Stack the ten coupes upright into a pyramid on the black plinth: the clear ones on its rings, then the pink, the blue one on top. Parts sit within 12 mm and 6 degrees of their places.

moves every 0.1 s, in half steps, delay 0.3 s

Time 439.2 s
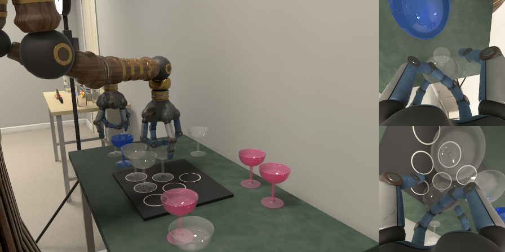C516 R473596507500600500453500588118t500431678i508500649m500568680r492500648e421510417 L413599576500600500447500415116t500568679i508500648m500433679r492500649e322503532

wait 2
Lt500483500m500511500
hold
Lt500487500m500511500
Lm500510499
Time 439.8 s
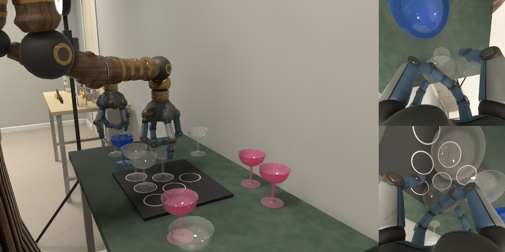C516 R473596507500600500453500588115t500433679i508500649m500567679r492500648e421510417 L413599576500600500447500415109t500563679i508500648m500435680r492500649e322503532

Lt500498500
Lt500498499m500509499
Lt500496499m499511498
Lt500494498m499512498
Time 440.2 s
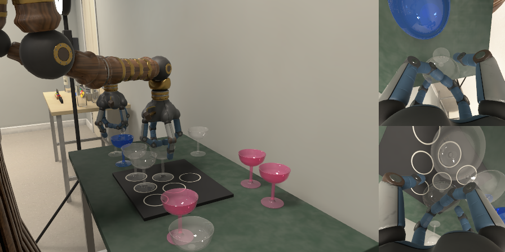C516 R473596507500600500453500588115t500433679i508500649m500567679r492500648e421510417 L413599577500600500447500415085t500552679i508500648m500447679r492500649e322503532

Lt500491497m499512497
Lt500488496m500513497
Lt500486496
hold
R499496497 L499494497
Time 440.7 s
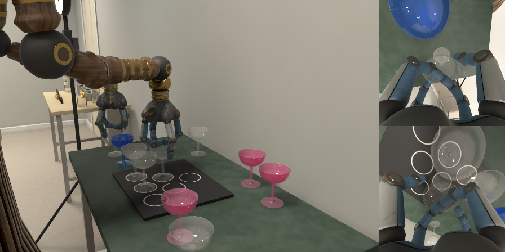C516 R473596507500600500453500588115t500433679i508500649m500567679r492500648e421510417 L413599576500600500447500415083t500551679i508500648m500448679r492500649e322503532

R499478493 L499476497e493496508
R503460483 L499454497e488494509
R508452461500508500500 L499432497e488494505
R511454435500518500500 L500414496e490496501
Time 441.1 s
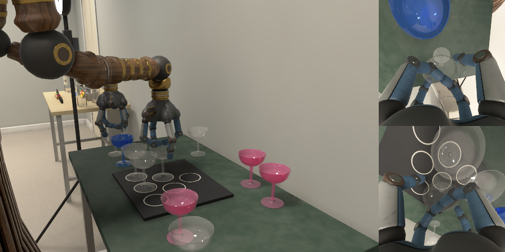C516 R473594507500600500453500588115t500433679i508500649m500567679r492500648e421510417 L413597576500600500447500415083t500549679i508500648m500447680r492500649e321503533

R517468413500526500500 L506402490e495498502
R519482401499530502500 L511400481e503500502
R522492395499532502500 L523408467e516506500
R522496395500532500500 L539422451e530512496
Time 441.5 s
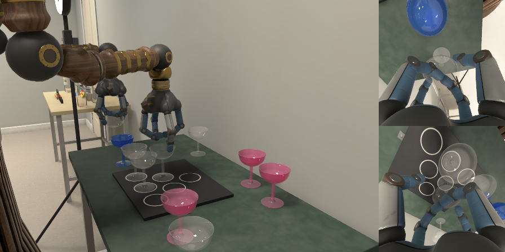C516 R475585497500600501461500592115t500433679i508500649m500567679r492500648e417511412 L413582576500600500447500415083t500549679i508500648m500447680r492500649e318501534

R522500395498532499500 L555448432e541516493
R522500395498532499500 L561470420e549518491
R521500394498532499500 L564484415e554520487
R521500394498530499500 L564490415e556518483
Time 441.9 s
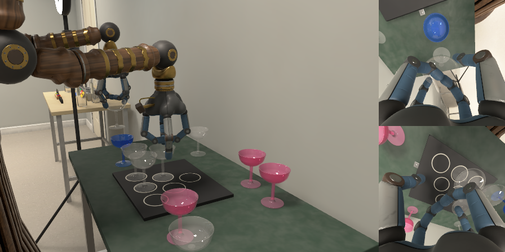C516 R480584472500600501487499599115t500433679i508500649m500567679r492500648e406510399 L421563566500600500447500415083t500549679i508500648m500447680r492500649e322503533

R520500396500530500500 L564494415e558516482
R521500397500532500500 L564496415498500499500e559516481
R520500396497532501500 L564496415
R521498397498530499500 L563496416
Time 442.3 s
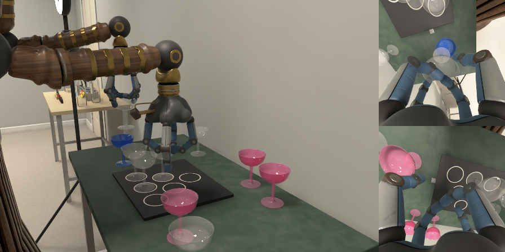C516 R484584453500600501508499600115t500433679i508500649m500567679r492500648e399509394 L433561550500600500447500415083t500549679i508500648m500447680r492500649e331506531

R520500396498530499500 L563496416
R519500398498532499500 L562496415
R520498399498532499500 L562496415
R521500397500532500500 L563498416
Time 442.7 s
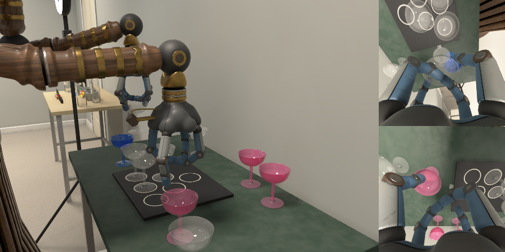C516 R489584430500600501531499595115t500433679i508500649m500567679r492500648e393508391 L448560532500600500447500415083t500549679i508500648m500447680r492500649e344509526

R520502399500532500500 L563498416
R519504401498530499500 L563498416
R519510410498528499500 L563498416
R515518421498526499500 L562498418
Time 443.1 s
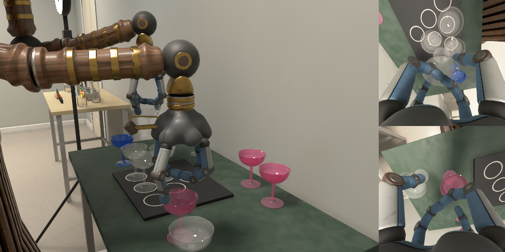C516 R494584408500600501553499585115t500433679i508500649m500567679r492500648e391507391 L462560513500600500447500415083t500549679i508500648m500447680r492500649e359511518

R508526445497520501500 L560506419
R503528470497514501500 L554522425
R500518488498508499500 L539554448
L520582472e515496481
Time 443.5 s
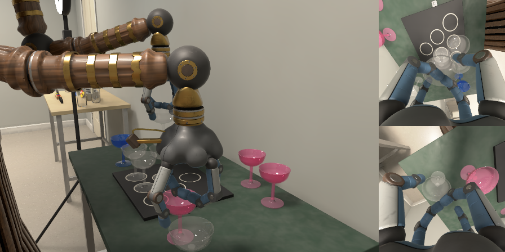C516 R498588388500600501571500571115t500433679i508500649m500567679r492500648e395508394 L478561493499600500447500415083t500549679i508500648m500447680r492500649e377509506

R496498502 L503590490
L497582498
L495568504
L496552502
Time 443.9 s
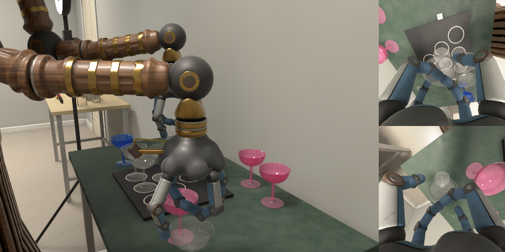C516 R499591386500600500573500568115t500433679i508500649m500567679r492500648e395509394 L485576484499600500447500415083t500549679i508500648m500447680r492500649e382508502

L496528502
hold
hold
hold
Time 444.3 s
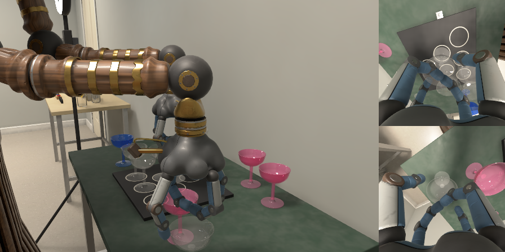C516 R499591386500600500573500568115t500433679i508500649m500567679r492500648e395509394 L485588485500600500447500415083t500549679i508500648m500447680r492500649e382508502

hold
hold
R496498502
L498498503
hold
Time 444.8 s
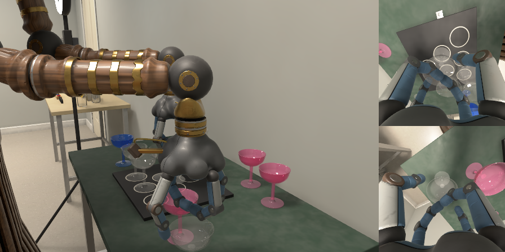C516 R499591386500600500573500568115t500433679i508500649m500567679r492500648e395509394 L484588485500600500447500415083t500549679i508500648m500447680r492500649e382508502

L496498502
hold
hold
R497520501 L497512501
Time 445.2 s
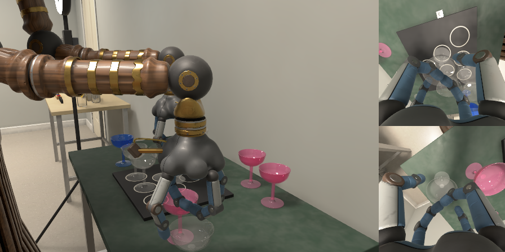C516 R499591387500600500573500568115t500433679i508500649m500567679r492500648e395509394 L484588485500600500447500415083t500549679i508500648m500447680r492500649e382508502

R497538501 L497526501
R499536502 L497530501
R499522502 L498526499
R497510501 L496518500
L496508500
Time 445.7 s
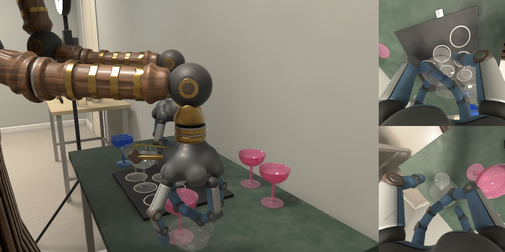C516 R498596387500600500573500568115t500433679i508500649m500567679r492500648e396509395 L484592485500600500447500415083t500549679i508500648m500447680r492500649e382508502

L497502501
hold
hold
Lt500516500m500489501
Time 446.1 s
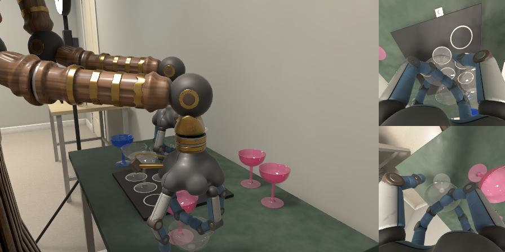C516 R499599387500600500573500568115t500433679i508500649m500567679r492500648e396509395 L484596485500600500447500415083t500549679i508500648m500447680r492500649e383508502

Lt500517500m500488501
Lt500518500m500487501
Lt500511500m500491499
Lt500503500m500496498
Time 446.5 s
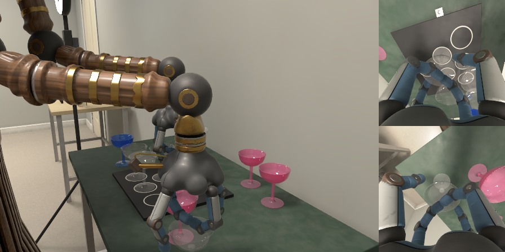C516 R499599387500600500573500568115t500433679i508500649m500567679r492500648e396509395 L484596485500600500447500415094t500557679i508500648m500443680r492500649e383508502

Lt500499500
Lt500497500m500500499
hold
hold
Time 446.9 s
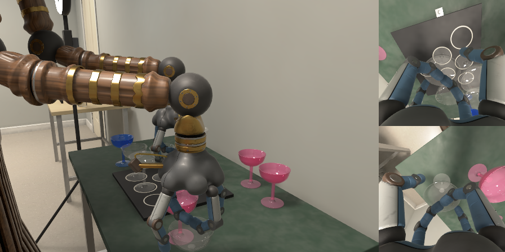C516 R499599387500600500573500568115t500433679i508500649m500567679r492500648e396509395 L484596485500600500447500415117t500569679i508500648m500433679r492500649e383508502

Rt500517500m500489500
hold
Rt500513500m500490500
Rm500490500
hold
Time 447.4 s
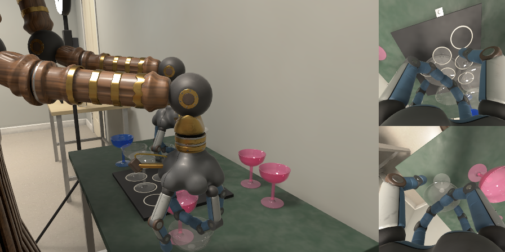C516 R499599387500600500573500568101t500442679i508500649m500562679r492500648e396509395 L484596485500600500447500415115t500568679i508500648m500433679r492500649e383508502

Rm500493499
Rt500503499m500491498
Rt500504498m500488498
Rt500506497m500488497
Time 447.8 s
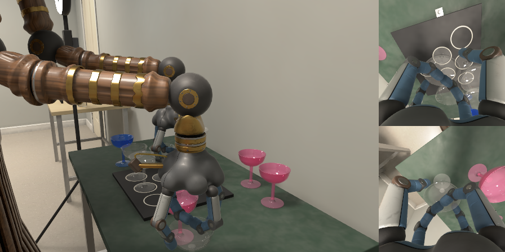C516 R499599387500600500573500568085t500449680i508500649m500553679r492500648e396509395 L484596485500600500447500415115t500568679i508500648m500433679r492500649e383508502

Rt500509496m500488497
Rt500512496
Rt500514497m501488496
R497494501 L496496502
R497476501 L499478506
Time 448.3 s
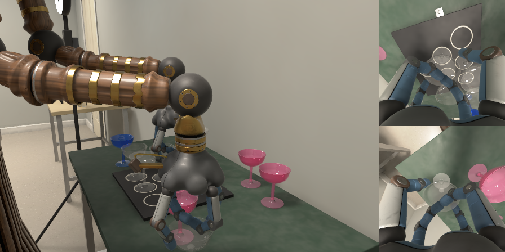C516 R499599387500600500573500568082t500449678i508500649m500550679r492500648e396509395 L484596485500600500447500415115t500568679i508500648m500433679r492500649e383508502

R497452501498502499500 L500458516500502500500
R495430504500508500500 L507452541500510500500
R495414509500514500500 L513458567500520500500
R494404515500518500500 L518472590502528501500
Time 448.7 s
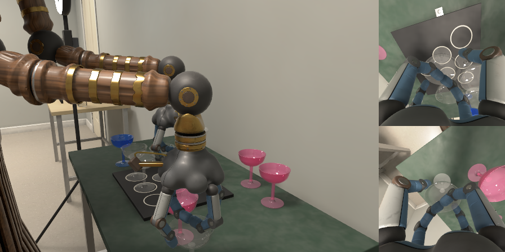C516 R499595387500600500573500568082t500451678i508500649m501553679r492500648e395509394 L485593486500600500447500415115t500568679i508500648m500433679r492500649e382508503

R492400523500520500500 L522484602502532501500
R485404539499520502500 L525490606500534500500
R477414556501520503500 L524492608501534498500
R470434577502520501500 L522494607501534498500
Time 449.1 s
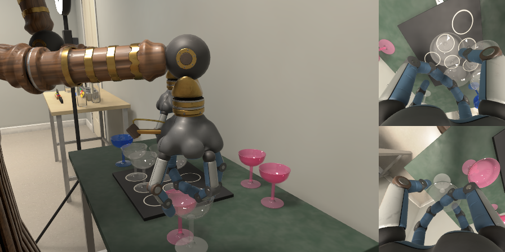C516 R498576389501600500580499560082t500451678i508500649m501553679r492500648e393508394 L488585502500600500433500425115t500568679i508500648m500433679r492500649e385507505

R465456590502520501500 L520498606503534499500
R461474597502520501500 L520498606503534499500
R461488602502520501500 L520498606500534500500e551482515
R461502602499520502500 L522496607500534500500
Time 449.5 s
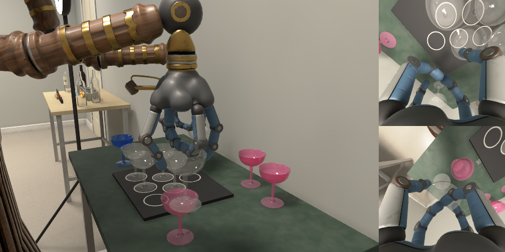C516 R493560402501600500588499547082t500451678i508500649m501553679r492500648e389507394 L494584525500600499416500445115t500568679i508500648m500433679r492500649e392505508

R462510603500520500500 L523498605503534499500
R462520600502520501500 L524500608503534499500
R461528597502520501500 L521502604501534498500
R463538594502520501500 L519508596501532498500
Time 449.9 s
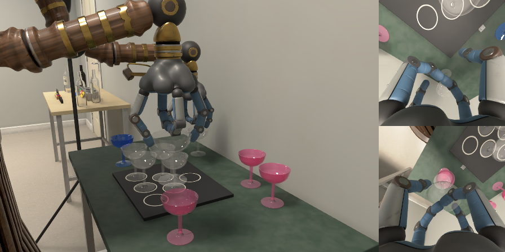C516 R485559424500600499595500532082t500451678i508500649m501553679r492500648e386507395 L499584548500600499405499469115t500568679i508500648m500433679r492500649e403501513

R465546590503520499500 L516516581503528499500
R468554585503520499500 L512524555503522499500
R470560577503520499500 L506530531503516499500
R473564563503518499500 L501520510501510498500
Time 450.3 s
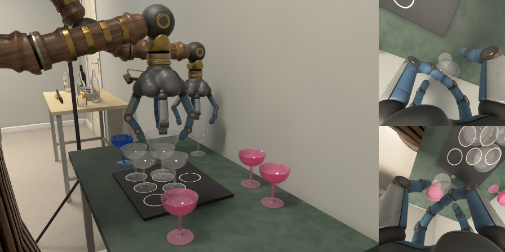C516 R477566445500600499599500517082t500451678i508500649m501553679r492500648e387507396 L504586570500600499400500493115t500568679i508500648m500433679r492500649e415495523

R478566547503516499500
R486558529502512501500 L498498496
R492546514502508501500
R498526503503506499500
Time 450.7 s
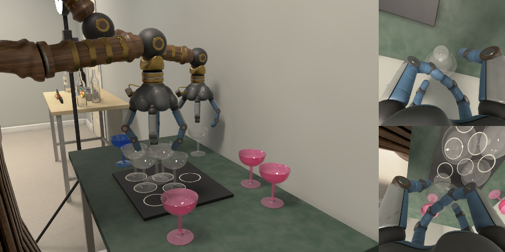C516 R472578460500600499600500504082t500451678i508500649m501553679r492500648e388507398 L505591577500600499400500504115t500568679i508500648m500433679r492500649e418492527

hold
hold
hold
hold
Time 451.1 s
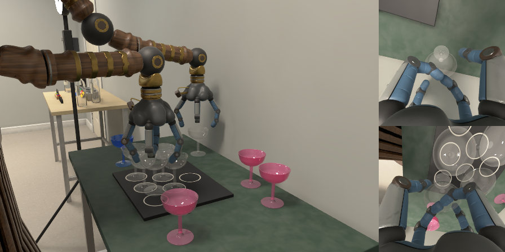C516 R471588464500600499600500496082t500451678i508500649m501553679r492500648e389508399 L505591576500600499400500504115t500568679i508500648m500433679r492500649e417493527

hold
L499498497
hold
R499498497
hold
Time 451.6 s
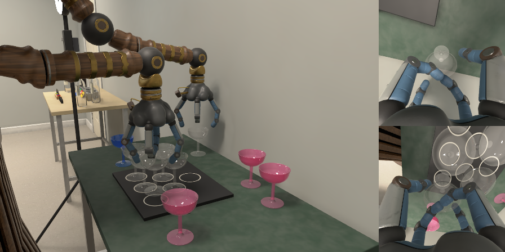C516 R471588464500600500600500496082t500451678i508500649m501553679r492500648e389508399 L505591576500600499400500504115t500568679i508500648m500433679r492500649e417493527

hold
R497514501 L498518499
R495528502 L499538497503500499500
R495532502 L498536499
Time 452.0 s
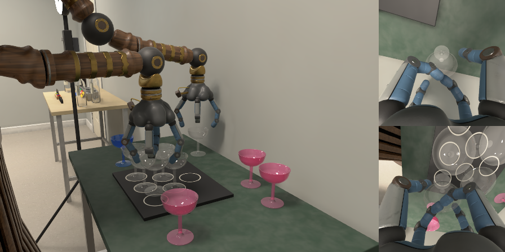C516 R471588464500600500600500496082t500451678i508500649m501553679r492500648e389508399 L505591576500600499400500504115t500568679i508500648m500433679r492500649e417493527

R497526501 L497524498
R498518499 L497510498
R497508498
R497502498
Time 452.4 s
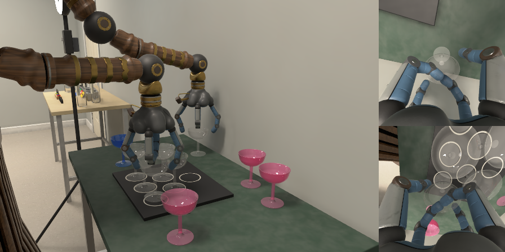C516 R470594464500600500600500496082t500451678i508500649m501553679r492500648e390508399 L506598576500600500400500504115t500568679i508500648m500433679r492500649e419491528

hold
hold
hold
Rt500484500m500511501
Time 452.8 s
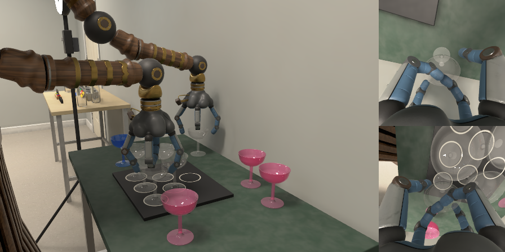C516 R470596464500600500600500496082t500451678i508500649m501553679r492500648e390508399 L505599576500600501400500504115t500568679i508500648m500433679r492500649e419491528

Rt500483500m500512501
Rt500482500m500513501
Rt500488500m500510499
R498500499t500496500m499505499
Rt500501500m499501499
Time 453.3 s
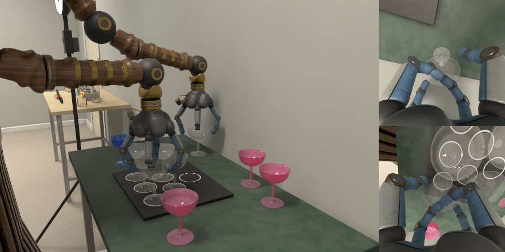C516 R470596464500600500600500496109t500435679i508500649m501563680r492500648e390508399 L505599576500600501400500504115t500568679i508500648m500433679r492500649e419491528

hold
Rt500502500
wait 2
Lt500484500m500510500
hold
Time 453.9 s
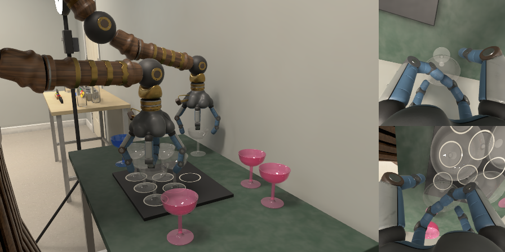C516 R470596464500600500600500496115t500432679i508500649m500567679r492500648e390508399 L505599576500600501400500504115t500568679i508500648m500433679r492500649e419491528

Lt500486500m500510500
Lm500510500
Lt500498500m500508500
Lt500498500m500510499
Lt500496499m500511499
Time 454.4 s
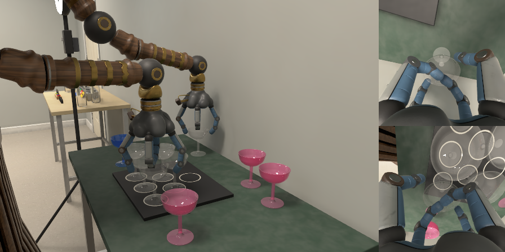C516 R470596464500600500600500496115t500432679i508500649m500567679r492500648e390508399 L505599576500600501400500504089t500551679i508500648m500443679r492500649e419491528

Lt500494498m500512498
Lt500491497m500513497
Lt500489497m500514496
Lt500486496
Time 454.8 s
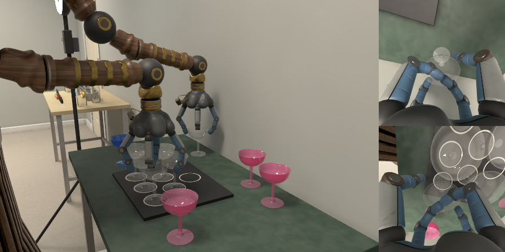C516 R470596464500600500600500496115t500432679i508500649m500567679r492500648e390508399 L505598576500600501400500504086t500552679i508500648m500447680r492500649e419491528

hold
R498496499 L498494499
R503478499 L498478495
R513458498 L496462486497502501500
R539452499 L493458464499512502500
R564460500 L492462438500524500500
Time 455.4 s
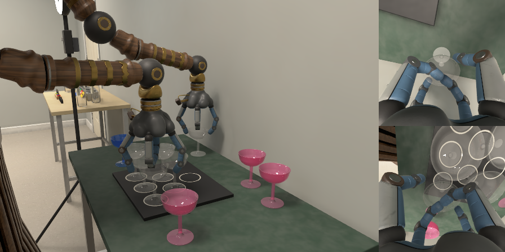C516 R470595464500600500600500496115t500432679i508500649m500567679r492500648e390508399 L505598576500600501400500504084t500550679i508500648m500446680r492500649e418492528

R588472499 L490474421500530500500
R601482500 L490484416500532500500
R606488500 L489492413500534500500
R607492498 L489496413497534501500
